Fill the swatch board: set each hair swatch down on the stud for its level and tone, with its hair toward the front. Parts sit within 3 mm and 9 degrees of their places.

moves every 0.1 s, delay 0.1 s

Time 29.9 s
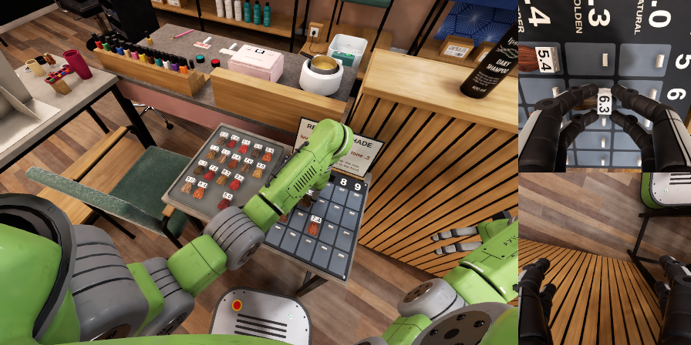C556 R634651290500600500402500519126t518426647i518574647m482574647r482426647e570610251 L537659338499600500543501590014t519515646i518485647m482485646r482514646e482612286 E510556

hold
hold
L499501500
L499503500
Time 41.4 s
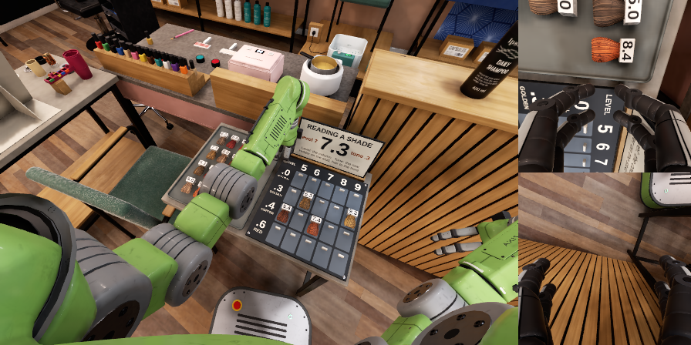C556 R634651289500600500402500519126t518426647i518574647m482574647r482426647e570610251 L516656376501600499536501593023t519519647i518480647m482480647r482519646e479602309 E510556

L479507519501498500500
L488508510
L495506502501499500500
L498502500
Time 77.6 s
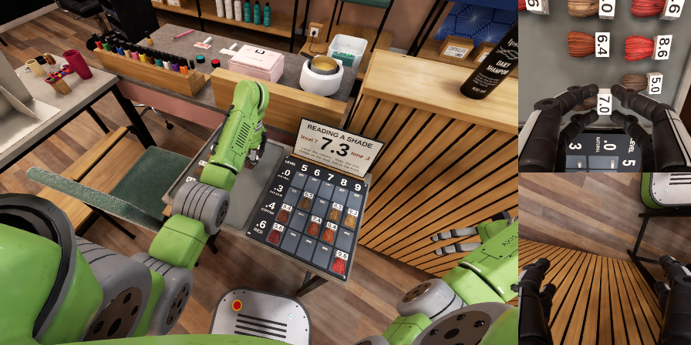C556 R634651289500600500402500519126t518426647i518574647m482574647r482426647e571611251 L493655372500600500542500591013t519514646i518485647m482485646r482515646e466607300 E510556

L552498480
L551499480
L551499481
L551499480500501500500
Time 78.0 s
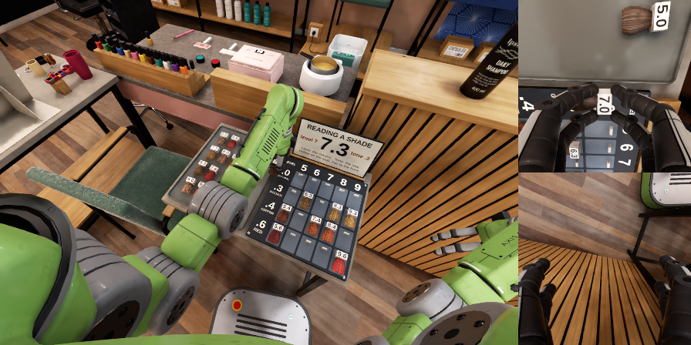C556 R634651289500600500402500519126t518426647i518574647m482574647r482426647e571611251 L514654364500600500542500591013t519514646i518485647m482485646r482515646e475606299 E510556

L551499480
L551499480
L551499481
L547502482
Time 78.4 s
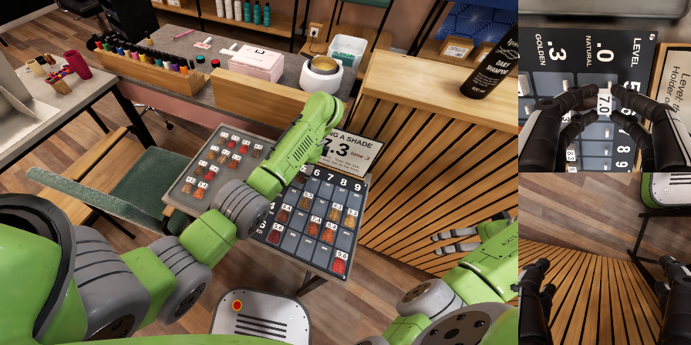C556 R634651289500600500402500519126t518426647i518574647m482574647r482426647e571611251 L536654356499600500542501591013t519514646i518485647m482485646r482515646e487604298 E510556

L541506484e524490499
L529510488
L515512493
L504511497
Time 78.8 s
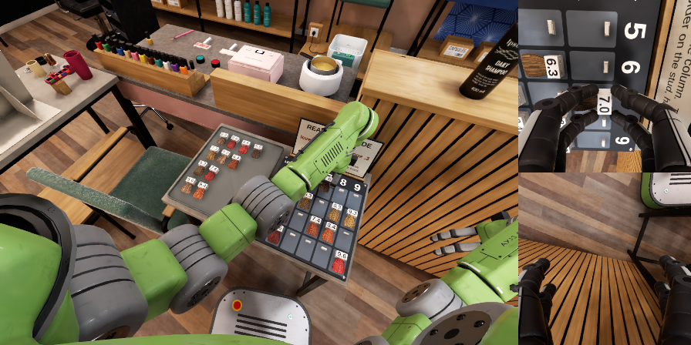C556 R633652289500600500402500518126t518426647i518574647m482574647r482426647e570611251 L554657349499600500542501591013t519514646i518485647m482485646r482515646e497601298 E510556

hold
hold
hold
L499499500500501499500
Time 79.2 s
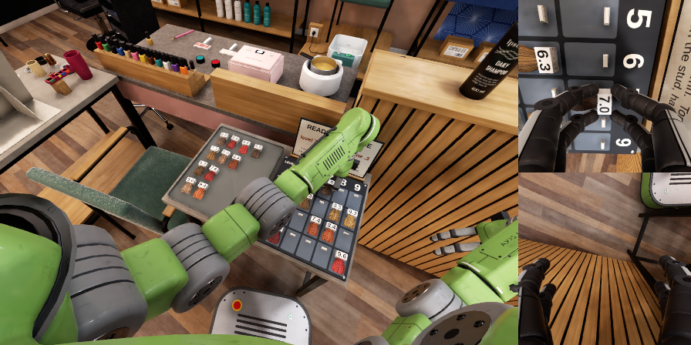C556 R634652289500600500402500518126t518426647i518574647m482574647r482426647e570611251 L555660349499600500542500591013t519514646i518485647m482485646r482515646e498602297 E510556

hold
hold
L498502499
L497503499500501499500
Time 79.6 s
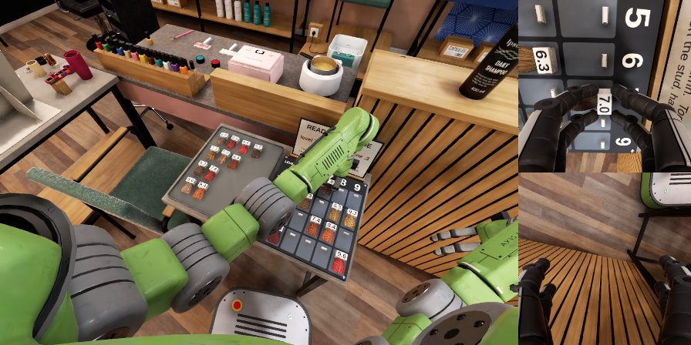C556 R634652289500600500402500519126t518426647i518574647m482574647r482426647e570611251 L555660349500600500543500590013t519514646i518485647m482485646r482515646e497602298 E510556

L498504499
L499504500
L499505499
L499505499
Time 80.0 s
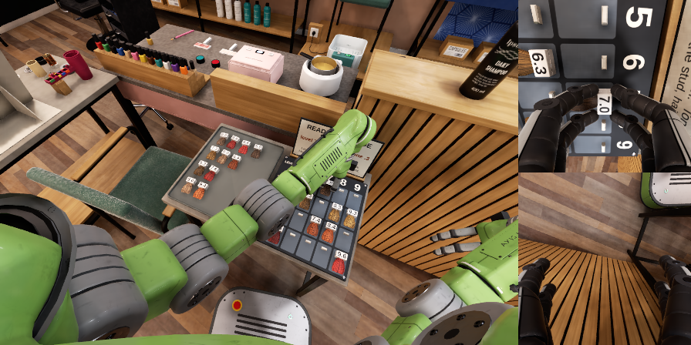C556 R634652289500600500402500519126t518426647i518574647m482574647r482426647e571611251 L555662349501600500544500590013t519514646i518485647m482485646r482515646e497603298 E510556

L499503499
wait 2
Lt500499500m500501500r500498499
Li500501500r500499500
Lt500501500i500499500m500499500r500501500
Lt500501500i500498500m500499500r500502500
Lt500502500i500498500m500498500r500502500
Lt500503500i500497500m500497500r500503500
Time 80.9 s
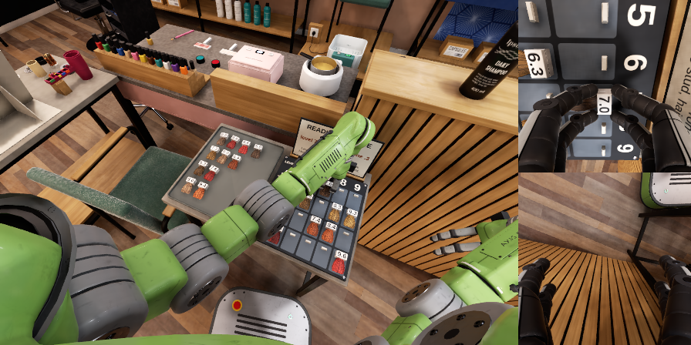C556 R634652289500600500402500519126t518426647i518574647m482574647r482426647e570611251 L555663349501600500544500590016t519515647i518484647m482484646r482516646e497604297 E510556

Lt500503500
Lr500502500
L499498499t500502500
L499492499m500499500r500501500
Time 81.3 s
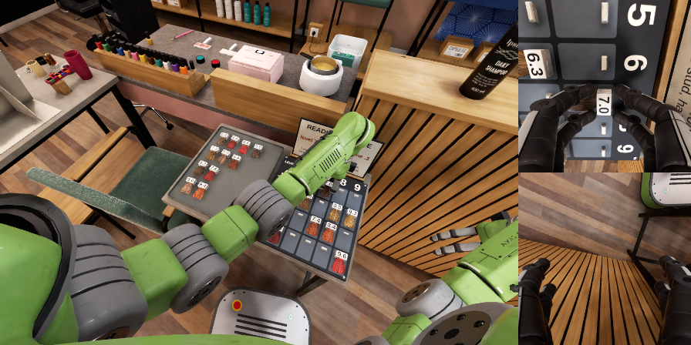C556 R634652289500600500402500519126t518426647i518574647m482574647r482426647e570611251 L555663349501600500544500590022t519518647i518481647m482481646r482519646e497604297 E510556

L497486501
L488482507
L476482514
L465489522
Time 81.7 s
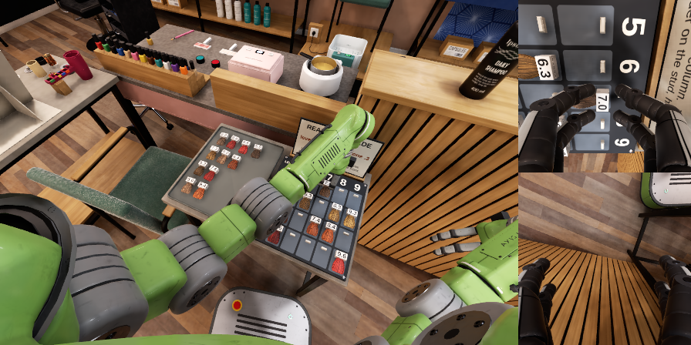C556 R633652289500600500402500519126t518426647i518574647m482574647r482426647e570611251 L552658351501600500544499590023t519520647i518481647m482481646r482519646e496603298 E510556

L458495528500499500500
L455499530500498501500
L455499530500497501500
L455500530500497501500
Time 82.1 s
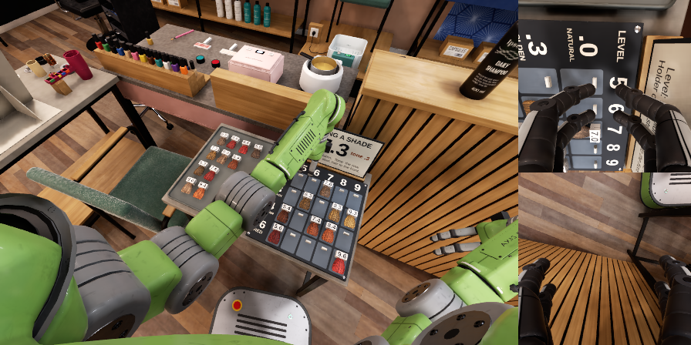C556 R634652289500600500402500518126t518426647i518574647m482574647r482426647e571611251 L535656363501600500542500591023t519520647i518481647m482481646r482519646e488603302 E510556

L455499530500497500500
L455499529500498500500
L455499529500498500500
L456500529501497501500
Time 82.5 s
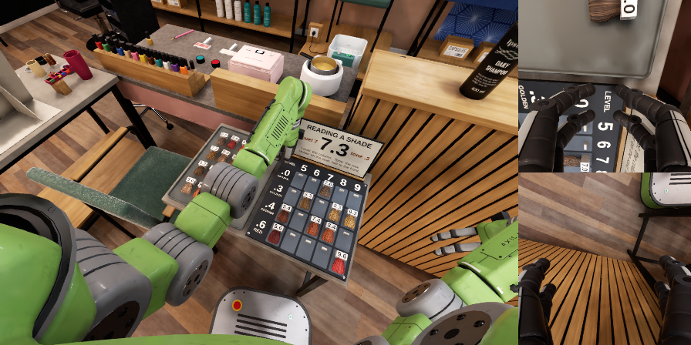C556 R634652289500600500402500519126t518426647i518574647m482574647r482426647e571611251 L517656376501600499539500592023t519520647i518481647m482481646r482519646e480602308 E510556

L456500529501497501500
L461501526501497501500
L467504521
L478507514500498500500
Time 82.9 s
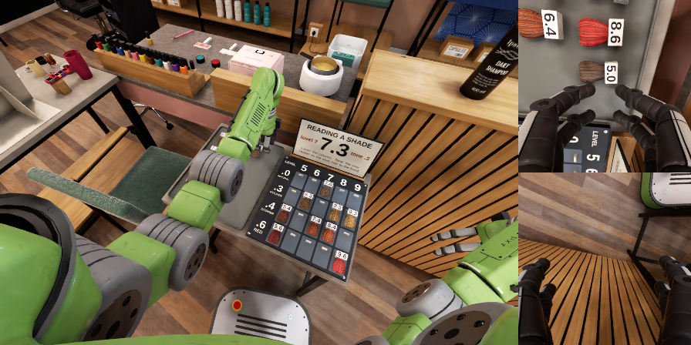C556 R634652289500600500402500519126t518426647i518574647m482574647r482426647e571611251 L500657388500600500535500594023t519520647i518481647m482481646r482519646e473600315 E510556

L488509507500498500500
L495506502
hold
hold
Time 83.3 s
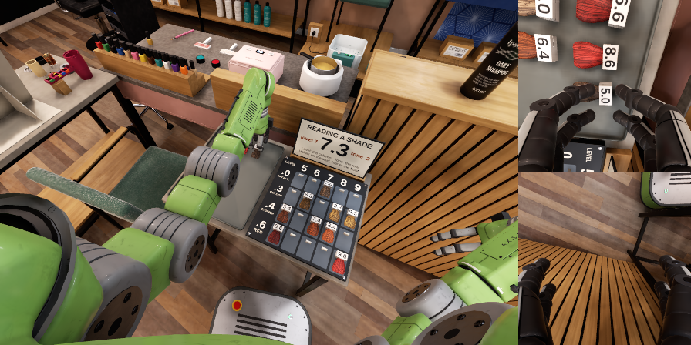C556 R634652289500600500402500519126t518426647i518574647m482574647r482426647e571611250 L496660391500600499533501594023t519520647i518481647m482481646r482519646e471599318 E510556

hold
hold
L498503500500499500500
L498507501
L498509501500499500500
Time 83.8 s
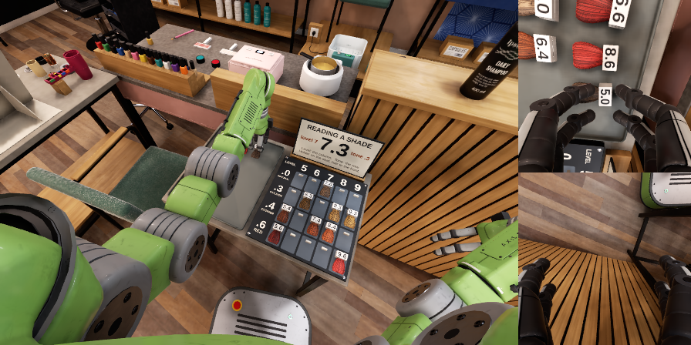C556 R634652289500600500402500519126t518426647i518574647m482574647r482426647e571611251 L495660391500600500533500594023t519520647i518481647m482481646r482519646e470600318 E510556

L499508500
L499506499
L499504499
hold
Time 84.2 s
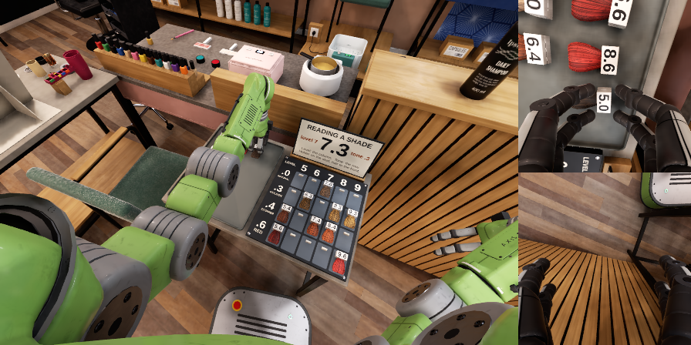C556 R634652289500600500402500519126t518426647i518574647m482574647r482426647e571611251 L495664391500600499532501595023t519520647i518481647m482481646r482519646e471601318 E510556

hold
hold
Lt500495500i500505500m500504500r500495500
hold
Lt500495500m500504500
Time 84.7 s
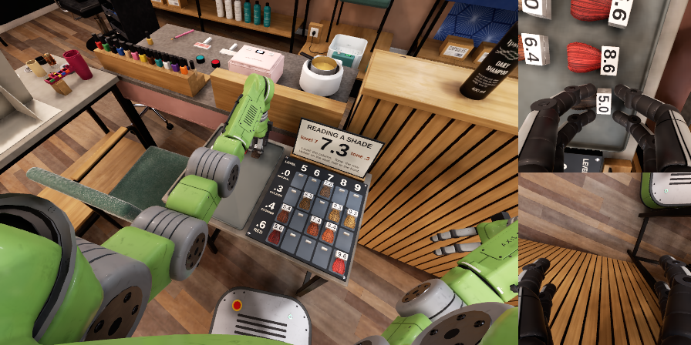C556 R634652289500600500402500519126t518426647i518574647m482574647r482426647e571611251 L495665392500600500532500595019t519517647i518483647m482482646r482517646e470601318 E510556

Lt500497499i500504499m500503499r500497499
L499496499m500503499r500497499
L499489499
L503481495
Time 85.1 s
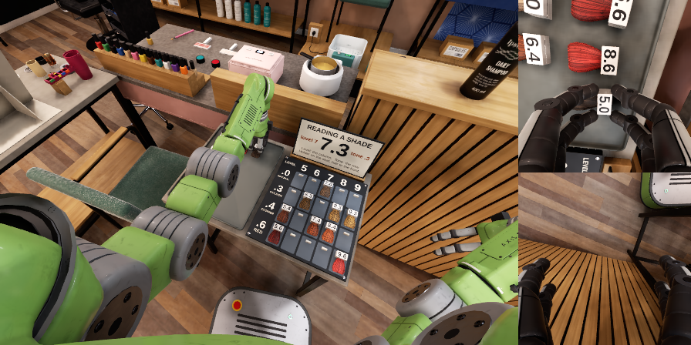C556 R634652289500600500402500519126t518426647i518574647m482574647r482426647e571611251 L495664392500600500532500595014t519515646i518485647m482484646r482515646e470601318 E510556

L512475488
L523477478
L533487470500502500500i500503499
L540496465500503500500
